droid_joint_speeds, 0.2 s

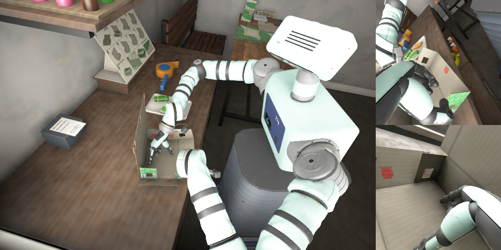R joints 78 46 -72 102 72 -52 70, 529 5 9, -18 29 -94, 87 50 -1, 61, tips 13 -11 103, 14 89 104, 5 36 62. L joints 62 61 -42 123 115 -80 1, 417 100 84, 0 0 -100, 0 100 0, 15, tips 14 -20 91, 14 -59 92, 5 -37 62. Torso joints 157. Base. Camera 485 507 725, -7 -70 -71, -100 2 8

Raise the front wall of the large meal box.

[0.00, 0.00, 0.00, 0.00, 0.00, 0.00, 0.00, 0.25, 0.000, 0.000, 0.000, 0.000, 0.000, 0.000, 0.000, 0.000, 0.000, 0.00, 0.00, 0.00, -0.01, 0.00, 0.00, -0.01, 0.80, 0.000, 0.000, 0.000, 0.000, 0.000, 0.000, 0.000, 0.000, 0.000, -0.001, 0.000, 0.000, 0.00]
